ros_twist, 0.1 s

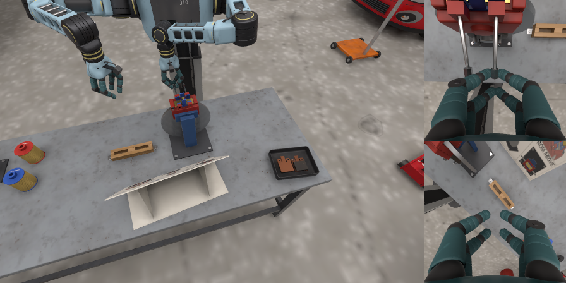R 461 -250 367, 2 0 -100, 87 -50 2, 15, tips 18 -16 131, 19 16 131, -19 15 131, -19 -15 131. L 308 -46 255, 15 3 -99, 18 -98 0, 6, tips 18 10 130, 19 -12 131, -19 -5 130, -19 6 130. Base. Camera 1059 50 883, -55 6 -83, 10 99 1

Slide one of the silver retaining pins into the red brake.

right_twist: {linear: {x: 0.000, y: 0.000, z: 0.000}, angular: {x: 0.00, y: 0.00, z: 0.00}}
right_gripper: {position: 0.015}
right_thumb: {thumb_x: 0.000, thumb_y: 0.000, thumb_z: 0.000}
right_index: {index_x: 0.000, index_y: 0.000, index_z: 0.000}
right_middle: {middle_x: 0.000, middle_y: 0.000, middle_z: 0.000}
right_ring: {ring_x: 0.000, ring_y: 0.000, ring_z: 0.000}
left_twist: {linear: {x: 0.000, y: 0.000, z: 0.000}, angular: {x: 0.00, y: 0.00, z: 0.00}}
left_gripper: {position: 0.000}
left_thumb: {thumb_x: 0.000, thumb_y: 0.000, thumb_z: 0.000}
left_index: {index_x: 0.000, index_y: 0.000, index_z: 0.000}
left_middle: {middle_x: 0.000, middle_y: 0.000, middle_z: 0.000}
left_ring: {ring_x: 0.000, ring_y: 0.000, ring_z: 0.000}
cmd_vel: {linear: {x: 0.000, y: 0.000}, angular: {z: 0.00}}
